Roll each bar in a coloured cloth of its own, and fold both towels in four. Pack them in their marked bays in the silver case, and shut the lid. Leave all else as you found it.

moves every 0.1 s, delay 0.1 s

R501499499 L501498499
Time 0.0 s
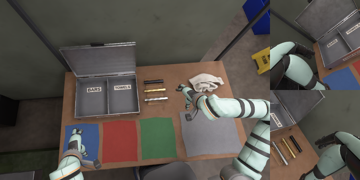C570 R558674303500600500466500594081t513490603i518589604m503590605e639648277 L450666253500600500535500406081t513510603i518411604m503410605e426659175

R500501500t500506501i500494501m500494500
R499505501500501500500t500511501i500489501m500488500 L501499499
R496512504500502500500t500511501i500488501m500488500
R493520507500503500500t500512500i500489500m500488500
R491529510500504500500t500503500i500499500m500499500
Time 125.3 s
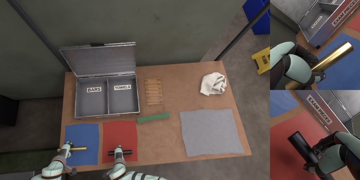C570 R479747241500600500492500600018t513524605i518554605m503554605e547672200 L416729246500600502508502400015t513474604i517446606m504446605e357702180

R499498506 L501509499500499497500t502489497
R498499509501498497500t501515496i499493498 L501514499500499496500
R498499511501498496500t501519494i499491498m500492497 L501517499501499495500i500510497m500501500
R498498512501498496500 L501519499500499495500
R498498513501498497500i499490497 L501520499500498495500t501489497i500509497
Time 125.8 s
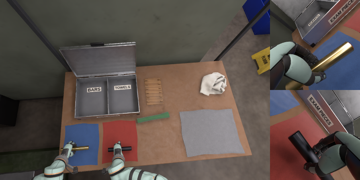C570 R479748247506600501489500599017t513525604i518554605m503555605e544673201 L417736247507600503510502400016t513474604i517446606m504446605e357708178

R498496492500501501500t501517494m501491496 L499494497501501500500
hold
hold
L497495500
hold
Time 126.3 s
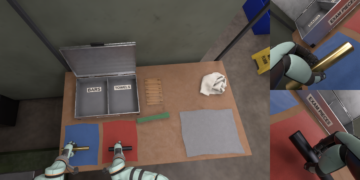C570 R479748246505600500490500599017t513525604i517554605m503555605e544673201 L417736246506600503510503401016t513474604i517446606m504446605e356708177

L498497496
Le499494501
Le498490502
hold
hold
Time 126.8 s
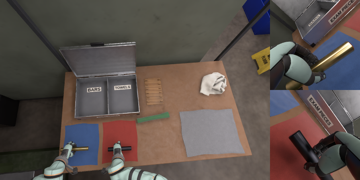C570 R478748246505600501489500599017t513525604i517554605m503555605e544673201 L416737246506600503509503400016t513474604i517446606m504446605e356706177

hold
hold
hold
R500499498t500510497i500494498m500495497 L500498498t501494498i500506498
Rt500502500i500499500m500499500 Lt500499500i500501500m500501500
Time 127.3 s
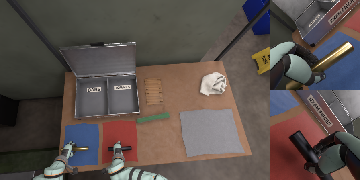C570 R479748246505600501489500599017t513525604i517554605m503555605e544673201 L417737246506600503509503400016t513474604i517446606m504446605e355705177

Rt500499500i500501500m500501500 Lt500501500i500499500m500499500
Rt500499500i500502500m500501500 Lt500501500i500498500m500498500
Rt500499500i500501500m500502500 Lt500501500i500498500m500498500
Rt500496500i500505500m500505500 Lt500505500i500495500m500495500
Rt500494500i500506500m500506500 Lt500507500i500493500m500494500
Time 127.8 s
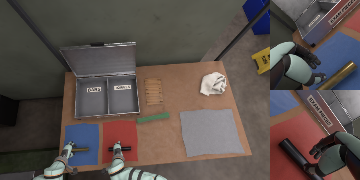C570 R479748246505600501489500599021t513522605i518556605m503557605e544673201 L417736245507600503509503400021t513477605i518444606m504443606e355705177

Rt500494500m500505500
Ri500503500 Li500497500
hold
hold
hold
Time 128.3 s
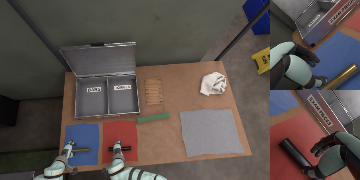C570 R479748246505600501489500599033t513516605i518562605m503562605e544673201 L417736246507600503509503400032t512483605i518438606m504438606e356705177

R500498499
hold
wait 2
R500500499
R501501499
R501504499500501501500
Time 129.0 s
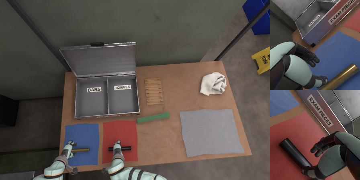C570 R478748246505600501489500599034t513516605i518562605m503562605e544673201 L417736246507600503509503400033t512483605i518438606m504438606e355705177

R501507498500502502500
R501509498500502502500
R501510499500502502500
R501509499500502502500
R501507499500502502500
